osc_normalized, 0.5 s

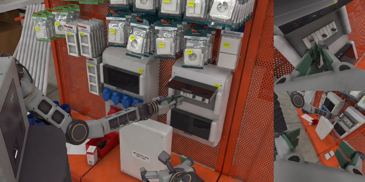R 512 -91 941, -2 85 -52, 99 9 10, 112. L 795 552 756, 96 27 0, 27 -95 -18, 7. Camera 308 -676 1565, 18 85 -50, 98 -20 0

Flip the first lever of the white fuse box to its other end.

[-0.003, 0.000, 0.001, 0.000, 0.000, 0.000, -1.00, -0.565, -0.289, 0.041, 0.005, -0.006, -0.254, -0.67]
